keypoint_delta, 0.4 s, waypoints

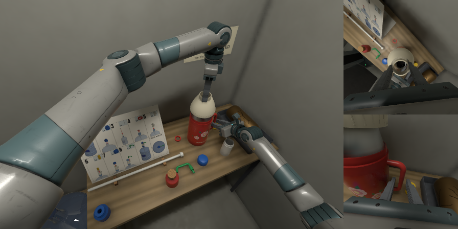R 255 660 586, -38 52 76, 90 0 44, 37. L 158 422 546, 0 100 0, 24 0 97, 56. Base. Camera 767, 0 71 70, 100 0 0

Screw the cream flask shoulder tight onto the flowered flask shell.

R498502503534501516468501483 L500534499498501491503501510 B500500500
